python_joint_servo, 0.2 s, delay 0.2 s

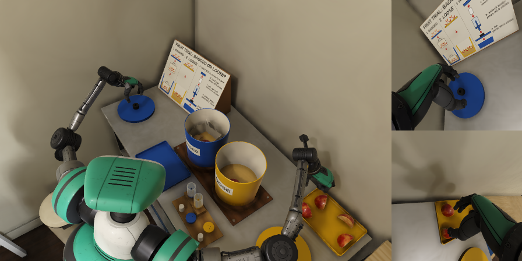R joints 113 53 -77 70 52 -98 71, 665 -455 907, -4 3 -100, 47 -88 -5, 50, tips 15 14 124, 24 79 125, 7 79 125, -10 40 66, -21 39 60. L joints 82 64 -30 82 69 -86 3, 626 455 934, 0 1 -100, -100 5 0, 60, tips 15 -9 124, 24 -84 125, 6 -84 125, -10 -40 66, -21 -40 59. Torso joints 105. Base. Camera -71 -400 1898, 54 37 -76, 57 -82 0
right.servo_j([1.966, 0.929, -1.348, 1.222, 0.915, -1.703, 1.243])
right.gripper.move(0.050)
right.move_thumb(0.015, 0.014, 0.124)
right.move_index(0.024, 0.079, 0.125)
right.move_middle(0.007, 0.079, 0.125)
right.move_ring(-0.010, 0.040, 0.066)
right.move_little(-0.021, 0.039, 0.060)
left.servo_j([1.438, 1.121, -0.532, 1.434, 1.200, -1.492, 0.055])
left.gripper.move(0.060)
left.move_thumb(0.015, -0.009, 0.124)
left.move_index(0.024, -0.084, 0.125)
left.move_middle(0.006, -0.084, 0.125)
left.move_ring(-0.010, -0.040, 0.066)
left.move_little(-0.021, -0.040, 0.059)
torso.move(0.105)
base.move(0.000, 0.000, 0.000)

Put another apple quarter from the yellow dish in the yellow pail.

right.servo_j([1.895, 0.770, -1.382, 0.854, 0.803, -1.621, 1.369])
right.move_little(-0.022, 0.039, 0.059)
left.servo_j([1.435, 1.123, -0.531, 1.436, 1.202, -1.491, 0.055])
left.move_middle(0.006, -0.085, 0.125)
